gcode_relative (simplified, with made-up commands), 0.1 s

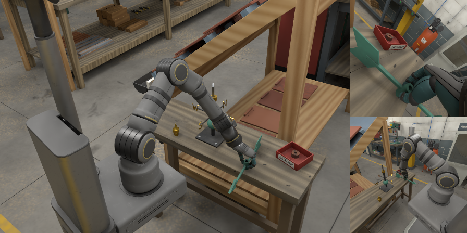R 488 -112 769, 8 5 -100, 22 -97 -3, 15, tips 13 24 104, 18 50 106, 3 51 105. Base. Camera -363 -721 1758, 51 63 -58, 74 -67 -6

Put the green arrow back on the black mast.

G91 G1 X0.0 Y0.3 Z2.9 A0.0 B0.0 C0.0 S0.0
M100 (middle) 0.0 -1.1 -0.8
